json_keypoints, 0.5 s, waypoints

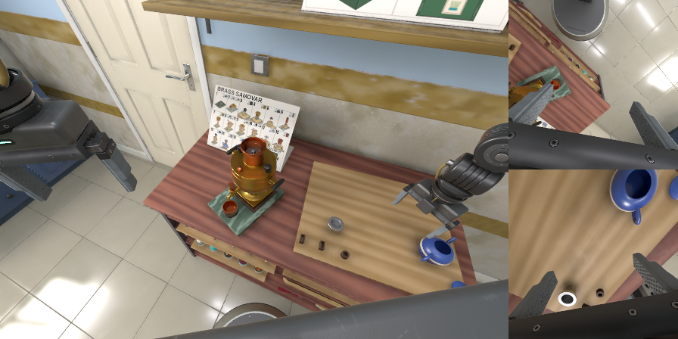R 340 -524 982, 0 1 -100, -95 -31 0, 109. L 324 207 1301, 0 0 -100, 0 100 0, 110. Camera 126 -11 1538, 64 -9 -77, -13 -99 0
{"right": {"points": [339.7, -524.6, 1101.6, 401.2, -503.8, 981.9, 278.5, -543.6, 981.4]}, "left": {"points": [324.4, 207.4, 1421.4, 324.3, 272.3, 1301.4, 324.3, 142.3, 1301.5]}}

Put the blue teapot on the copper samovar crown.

{"right": {"points": [269.4, -648.3, 1010.2, 330.6, -627.9, 890.2, 208.2, -668.7, 890.2]}, "left": {"points": [324.6, 207.6, 1421.2, 324.6, 272.6, 1301.2, 324.6, 142.6, 1301.2]}}
